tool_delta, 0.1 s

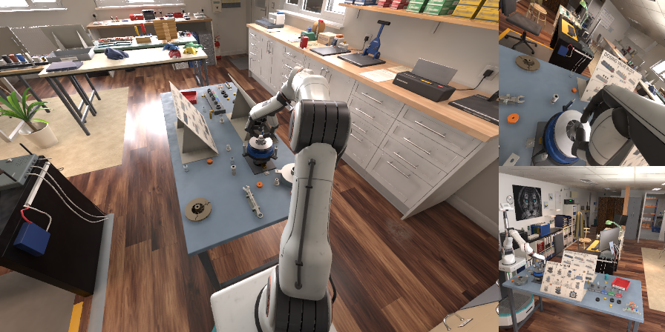R 54 533 720, 1 100 2, -99 1 16, 4, tips 25 49 154, 25 85 157, 9 62 105, -14 58 93, -30 56 85. Base. Head -22 45. Camera 689, 0 71 71, 100 0 0

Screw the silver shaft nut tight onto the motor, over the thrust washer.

R501502501500502463501t500500500i500500500m500500500r500500500l500500500 B500500500
